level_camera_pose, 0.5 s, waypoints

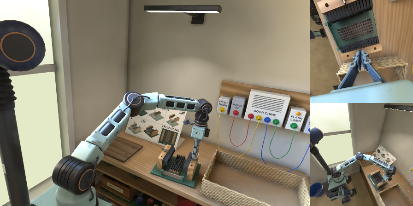R 262 581 899, -1 100 0, 41 0 91, 3. Base. Camera 1481, 2 32 95, 100 -8 0
R565645475499600500541500591003 B500500500

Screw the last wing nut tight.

R566645475499600500541500591020
